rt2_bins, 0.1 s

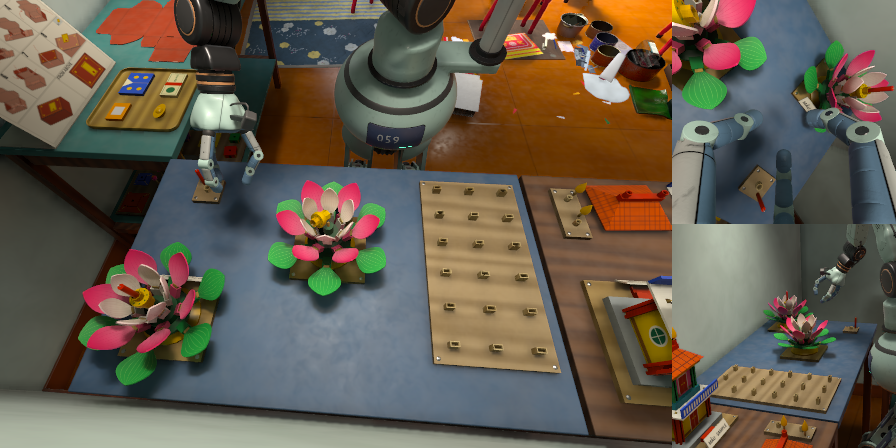R 334 -335 190, 56 -1 -83, 29 -93 21, 51, tips 0 -33 147, 29 17 147, -29 17 147. Base. Camera 687 -99 652, -50 -5 -86, -7 100 -1

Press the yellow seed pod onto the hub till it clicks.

0 126 135 140 125 143 126 164 128 128 128 128 128 128 128 128 128 128 128 128
